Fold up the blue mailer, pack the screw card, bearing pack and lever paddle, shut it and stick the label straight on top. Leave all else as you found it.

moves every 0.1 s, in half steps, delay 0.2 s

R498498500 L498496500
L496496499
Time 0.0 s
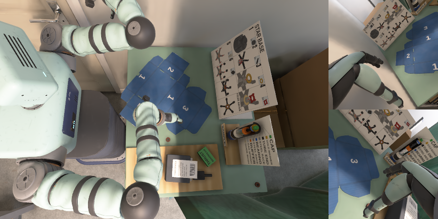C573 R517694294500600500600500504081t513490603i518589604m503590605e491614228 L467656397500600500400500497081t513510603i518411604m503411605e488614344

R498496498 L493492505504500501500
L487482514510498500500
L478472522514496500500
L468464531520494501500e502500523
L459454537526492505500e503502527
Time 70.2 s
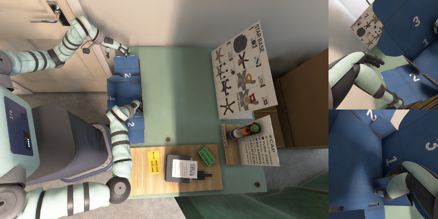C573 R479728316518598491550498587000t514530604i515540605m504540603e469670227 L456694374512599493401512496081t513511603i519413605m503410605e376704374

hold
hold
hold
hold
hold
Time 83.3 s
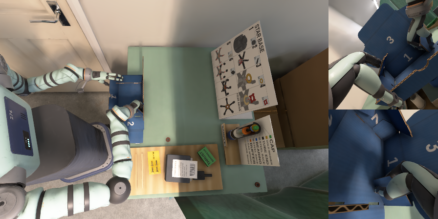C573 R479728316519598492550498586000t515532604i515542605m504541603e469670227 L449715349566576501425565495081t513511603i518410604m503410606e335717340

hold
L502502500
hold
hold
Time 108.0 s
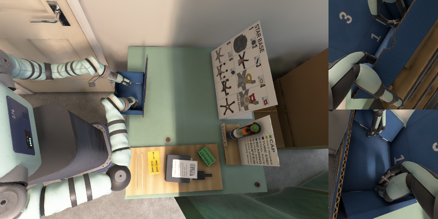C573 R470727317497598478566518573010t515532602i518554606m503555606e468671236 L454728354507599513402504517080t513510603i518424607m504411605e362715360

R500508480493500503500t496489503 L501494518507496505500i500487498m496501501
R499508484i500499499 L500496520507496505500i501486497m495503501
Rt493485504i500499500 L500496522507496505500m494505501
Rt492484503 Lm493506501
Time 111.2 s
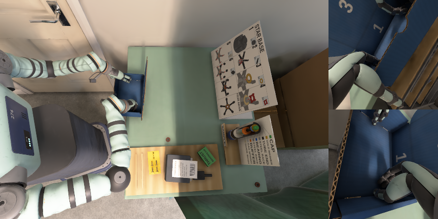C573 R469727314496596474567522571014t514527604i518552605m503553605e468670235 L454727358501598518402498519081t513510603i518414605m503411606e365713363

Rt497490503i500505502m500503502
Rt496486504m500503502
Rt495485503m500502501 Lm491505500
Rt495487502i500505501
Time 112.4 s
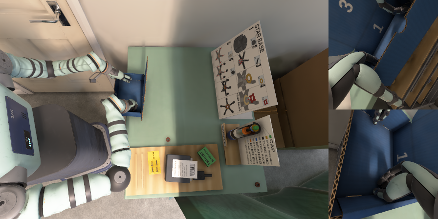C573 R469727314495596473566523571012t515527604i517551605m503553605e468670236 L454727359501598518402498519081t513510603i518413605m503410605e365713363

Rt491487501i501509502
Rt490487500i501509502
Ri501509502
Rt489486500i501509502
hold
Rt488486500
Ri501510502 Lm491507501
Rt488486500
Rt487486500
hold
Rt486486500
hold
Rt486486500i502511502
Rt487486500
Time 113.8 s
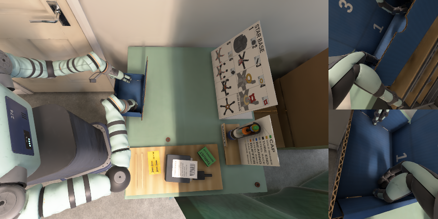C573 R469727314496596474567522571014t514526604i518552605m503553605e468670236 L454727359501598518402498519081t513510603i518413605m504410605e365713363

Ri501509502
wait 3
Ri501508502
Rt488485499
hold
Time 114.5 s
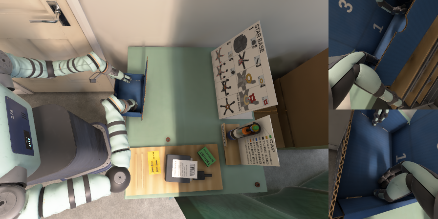C573 R469727314496597474567522571015t512526605i518554606m503553605e468670235 L454727359501598518402497519081t513510603i518413605m504410605e365713363

Ri501508502
R510506490t489485499 L505498509502492500500
R520506489500496500500 L515498509502490500500
R532506489500494500500i500508501 L525498506504488501500m490507500
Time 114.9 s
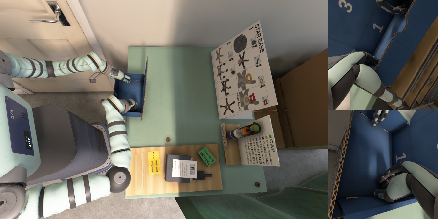C573 R469727314496597475567522571015t512526604i518554606m503553605e468670235 L454727359501598518402497519081t513510603i518413605m504410605e365713363

R540506491500494502500 L531498508504488501500
R544506490500494500500 L533498508502488500500
R546504490500494500500t489487500 L535498508502488500500m490508500
R546504490500492500500i501509502 L533498508502488500500
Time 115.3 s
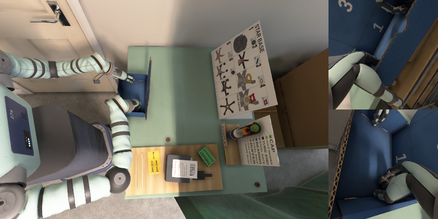C573 R475727315496597474565522573015t513525604i518552605m503553605e468669235 L459727358500598518401497516081t513510603i518413605m504410605e370712362

R544504492t489488500 L531498508502488500500m489508500
R540504491500494498500t489489500 L527496509504488499500m489508501
R532504491i500509501 L523496508504488499500
R520504501508496499500t489489500i500509501 L513496496496490499500
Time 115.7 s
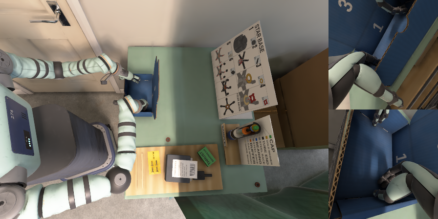C573 R484727315497596474562523575016t512525604i518553605m503553605e469668235 L466727358499598518401496513081t513510603i518413605m504410605e378711361

R509502516516498501500t490489500 L505496483486492500500
R502500525520498501500t492491499 L501496474482494499500m492506500
R499498528520498500500t495495499 L500494467482496499500m497502500
R499498520514500498500t501500500 L498494475486498500500m505495500
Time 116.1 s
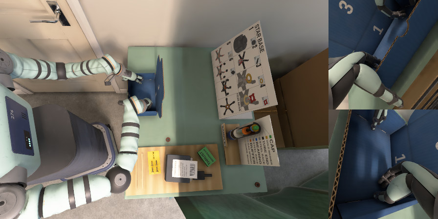C573 R489727318497598481560517578023t506519605i518556605m503553605e468670235 L470727355498599511400497509081t513510603i518412605m495417606e381711358

Rt507508501i501503501 L498496489m509493500
R498498502t509509501i501501501
Rt507508500i500499500 Lm506497499
Ri500498500
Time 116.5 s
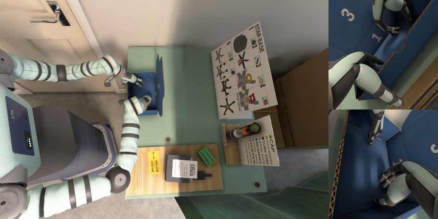C573 R489727322497599489560510579024t507519605i518559606m503553605e468671235 L470726351498600503400498508081t513510603i518412605m500412606e381712357

Ri500497499
Ri500496500
Ri500496499 L496494497
Ri500496499
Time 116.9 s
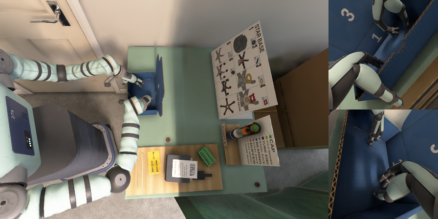C573 R489728322497599489560510579017t512525605i518557606m503553605e468671235 L470727351498600503400498508081t513510603i518412605m504411605e381712357

hold
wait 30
R498494500i500501500m500501500
R497484506t500494500i500507500m500507500 L498484498
R494470509502502500500t500488500i500512500m500512500 L500470500
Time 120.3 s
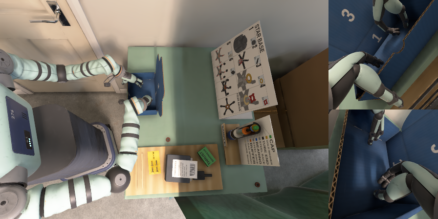C573 R489728322497599489560510579015t512525605i518553605m503553605e467671235 L470726351498600503400498508081t513510603i518412605m504411605e381712357

R485458503506512503500t500484500i500516500m500516500 L504460503497496506500
R475450494510524504500t500482500i500518500m500518500 L507456505492490511500
R469448491511530504500t500485500i500514500m500515500 L509454506490490512500
R467448490511530506500m500509500 L509454506492490513500
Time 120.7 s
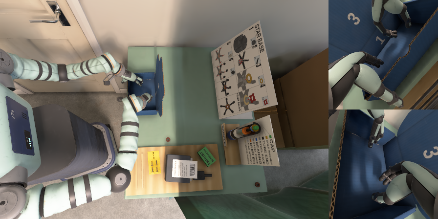C573 R487722323496600491563509577035t512516605i518564605m503564605e468669235 L470721351497600502400496507081t513510603i518412605m504411605e384711357

R470450485511528506500 L509456506492490513500
R473456479510524504500 L509456508492490513500
R486472465506514503500 L506462513492490511500e537478498
R497490451 L502470521495492507500
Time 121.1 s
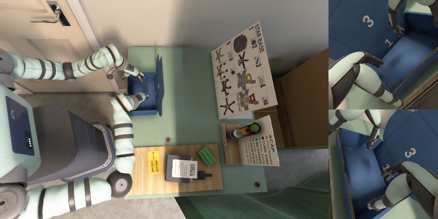C573 R480710321491600503580505560064t512501605i518577605m503578605e470667230 L472711353486599493401486499081t513510603i518412605m504411605e396704358

R500498443e507492448 L500482524497496504500
R501496447e504492452 L497492526
R500496467 L497496518
R500498490
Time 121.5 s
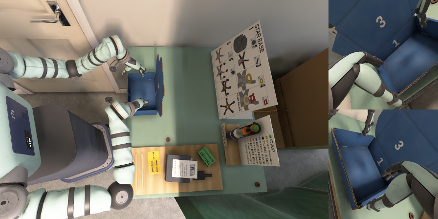C573 R479708312491599505582505556065t512501605i518577605m503578605e471666221 L473706357482598489402481495081t513510603i518412605m504411605e400702359

hold
hold
hold
hold
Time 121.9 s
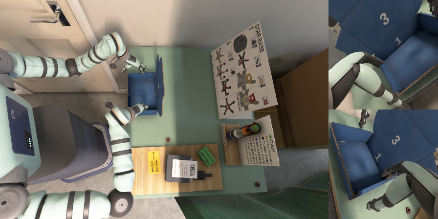C573 R480708308490599505582505557065t512501605i518577605m503578605e471666217 L473706359482598489402481495081t513510603i518412605m504411605e399701360

R496496497
R499496496
hold
hold
hold
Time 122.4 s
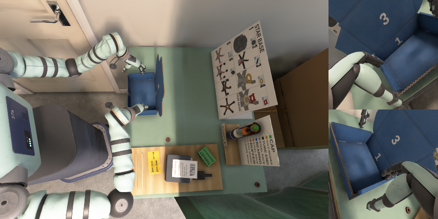C573 R480708307490599505582505557065t512501605i518577605m503578605e471666217 L473706359482598489402481495081t513510603i518412605m504411605e399701360

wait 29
R496506501500502500500 L498508500
R493516503 L498518500500502500500
R494520501 L498520502
R496520499 L498520500
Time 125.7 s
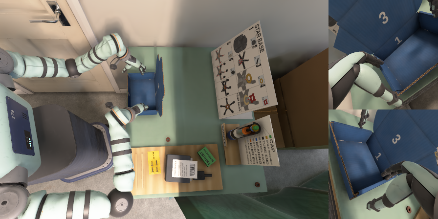C573 R479709308490599505583506556065t512501605i518577605m503578605e471666217 L473708359482598489402481495081t513510603i518412605m504411605e399702360

R498522498 L498522500
R500528498 L498528500m499499501
R500528500 L500528500m499500502
Rm500498503
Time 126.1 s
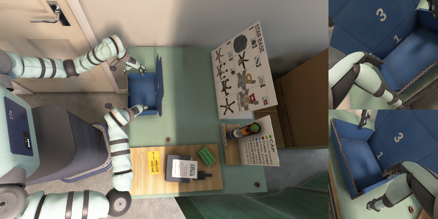C573 R479712308492600506583503556065t512501605i518577605m504580603e470668218 L473710359484598489401484496081t513510603i518412605m504410603e397703359

Lm499501503
Rm499497504 Lm499501504
hold
R502518500m499497505 L501520504m499500504
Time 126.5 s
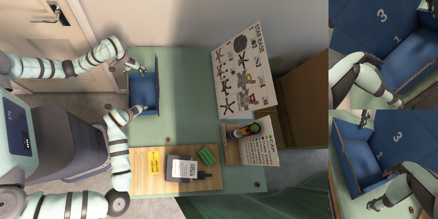C573 R479712308494600506583501556066t512501605i518577605m504580603e470669218 L473710359486599490401486496081t513510603i518412605m504410603e396704359

R502506500m499496505 L501508504
R502490500 L502492502
R502476500 L502478502
R500466498m500497501 L500468500
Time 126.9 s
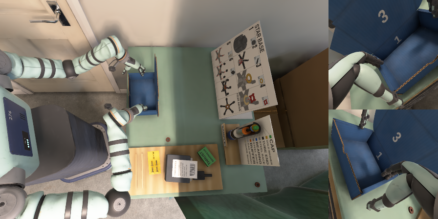C573 R479711308493600506583502556065t512501605i518577605m503579606e470669218 L473710359485598490401485496081t513510603i518412605m504410606e396704360

R494470497m500501498 L494470497m500500499
R492484497500500500500 Lm501500498
hold
hold
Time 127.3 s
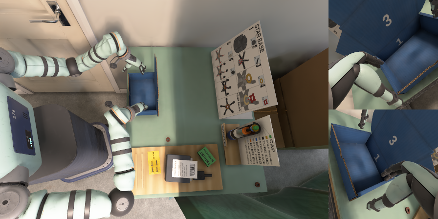C573 R479707308491599505583505556064t512501605i518577605m503576607e472665218 L473705360482598489402481496081t513510603i518412605m503411607e400701361

Rm500501499
hold
R498500500
hold
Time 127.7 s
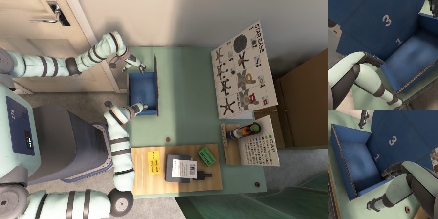C573 R479707308491599505583505556064t512501605i518577605m503578605e472665218 L473705360481598489402481496081t513510603i518412605m504410605e400701361

hold
hold
hold
hold
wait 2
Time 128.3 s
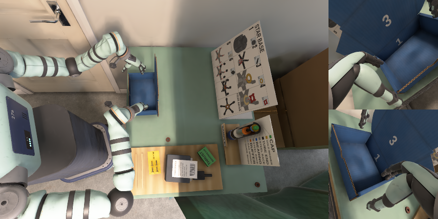C573 R479707308491599505583505556065t512501605i518577605m503578605e471665218 L473705360481598489402481496081t513510603i518412605m504410605e400701361

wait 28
R506488479495502503500 L504498490500516498500t500495501i500502500m500502500
R513478460491504505500 L507502481503530496500t500491501i500505501m500507500e510496492
R519474452489506506500 L510502477503536496500t500491501i500504500m500511500e512496490
R519474452489506506500 L510502477503536496500t500494500i500501499m500505500
R516476454489506506500 L510502479503536496500t500497500i500498499m500505500
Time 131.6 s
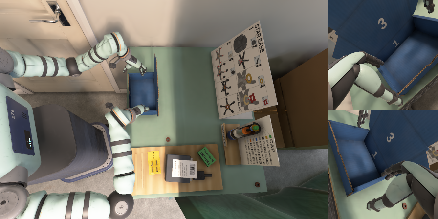C573 R481705304489599502584509554065t512501605i518577605m503578605e472663215 L474706358481598492402482507079t513506604i518416606m504413605e400701360

R518476456489506506500 L510502479503536496500i500497498
R521476461491504505500 L507502481503536496500t500498500i500494498m499500500
R526480468491502505500 L507502481503536496500t500489501i500499500m500503500
R534486480493502503500 L510502479503536494500t499500500i500494498m500501500
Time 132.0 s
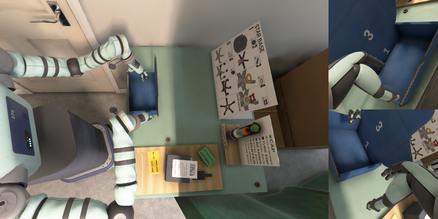C573 R486699292484598493585518549065t512501605i518577605m503578605e473655208 L477707353483599500408484537067t513500604i517421607m504421605e403699359

R538490492 L510504479503536496500i500498499
R539492499 L507504481503536496500i500498499e519490487
R538494503 L507506481503534496500i500498499
R533494508 L507520481503532496500t500501500
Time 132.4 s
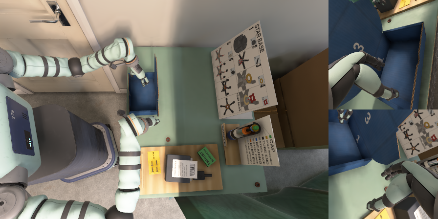C573 R493697289481598490586521547065t512501605i518577605m503578605e473653207 L480708349486599506420485558064t513497605i517419607m504422605e406697359

R528494513 L505540485503526496500
R521498520 L502564490500516498500t500495501i500495499m500502500e488512500
R512500524 L498576498t501482500i500503501m500506500e481516503
R505498517 L496564501t502471497i500512501m500510499
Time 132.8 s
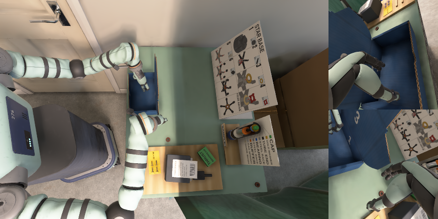C573 R501697291481598490586521547065t512501605i518577605m503578605e474653212 L482716345491599511437486576066t512500604i517421607m504422605e406698356

L496542499t502471495i500517501m500510499
L496520499t500515500i501497498m500494500
Li501494497
L497516504i502494497
